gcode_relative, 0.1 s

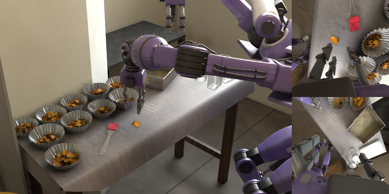R 501 -227 338, 0 0 -100, 0 -100 0, 128. L 669 -30 79, 1 0 -100, 97 -23 1, 45. Camera 641 1348 930, -1 -86 -51, -100 1 0

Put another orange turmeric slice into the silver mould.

T1 G91 G1 X0.0 Y-0.1 Z0.0
T2 G91 G1 X-3.8 Y9.7 Z-11.5 A-0.1 B0.0 C0.8 S44.7
